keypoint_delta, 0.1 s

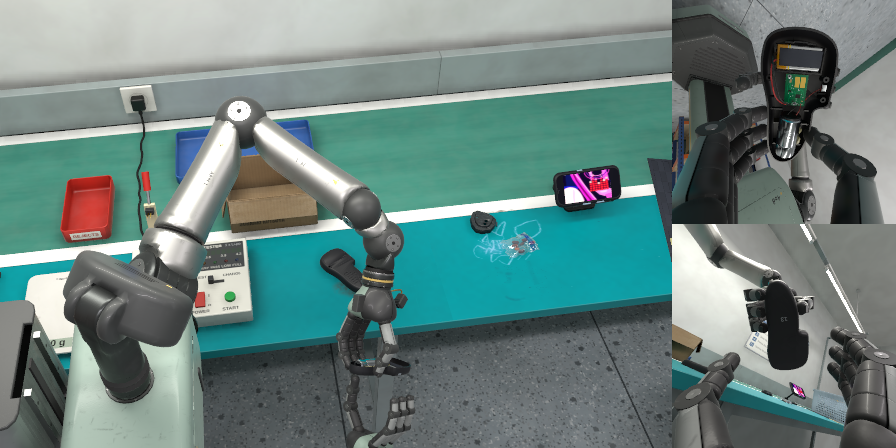R 72 1272 719, 17 -73 66, 70 -38 -61, 104, tips 0 -62 145, 23 60 147, 0 60 147, -23 60 147. L 49 1201 744, -14 71 -69, 70 -42 -58, 39, tips 0 32 145, 23 -25 147, 0 -24 147, -23 -21 146. Camera 1329, 0 74 67, 100 1 0

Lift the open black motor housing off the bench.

R500500500510495491490505508t500509500i500492500m500492500r500492500 L496510492490506509510493491t500466486i500522493m500522492r500517494
